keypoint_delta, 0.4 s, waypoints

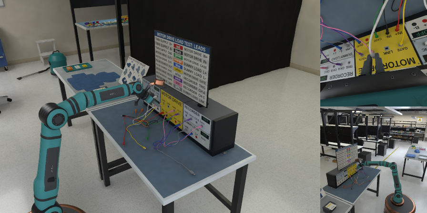R -34 848 1686, 65 70 30, -41 0 91, 10. Camera 1070, -1 46 89, 100 2 0

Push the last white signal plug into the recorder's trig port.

R631517369488499528492499507
